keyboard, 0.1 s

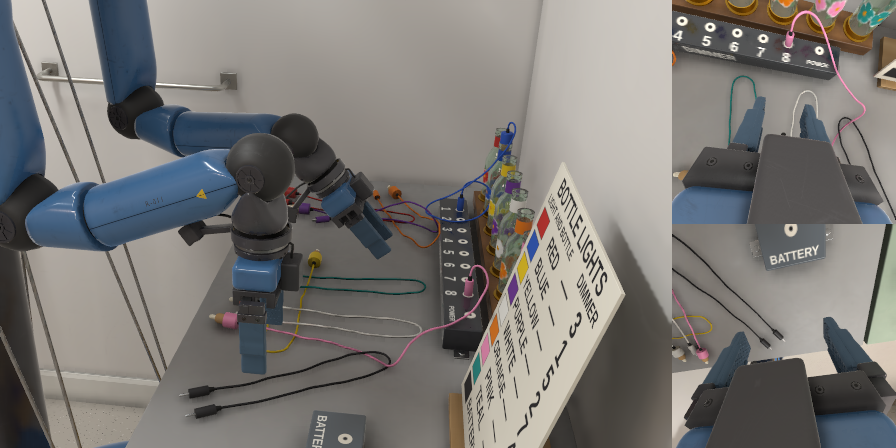R -73 517 759, 0 100 0, -12 0 -99, 94. L 91 547 1088, 65 76 -7, -11 0 -99, 46. Base. Camera 675, 1 43 90, 100 -3 0

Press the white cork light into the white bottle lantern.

L> a23 f3 j6
